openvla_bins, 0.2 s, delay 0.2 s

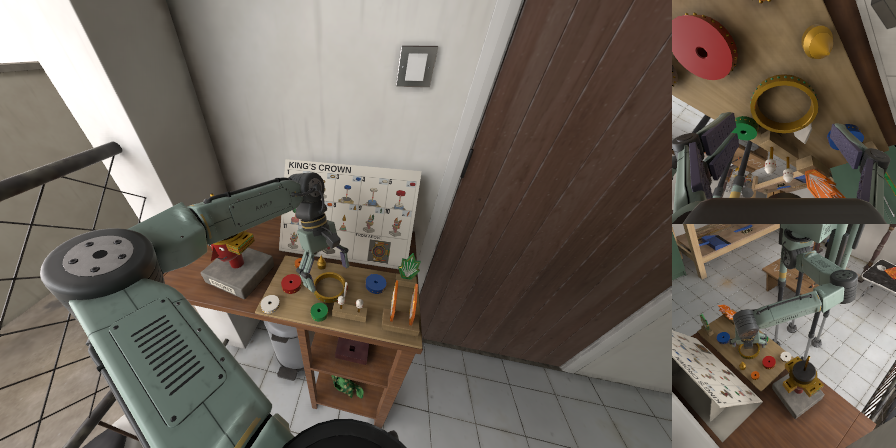R -20 139 640, 21 91 36, 79 -37 48, 108. Camera 567, 0 -79 -61

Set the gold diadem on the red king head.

128 138 135 128 128 128 229
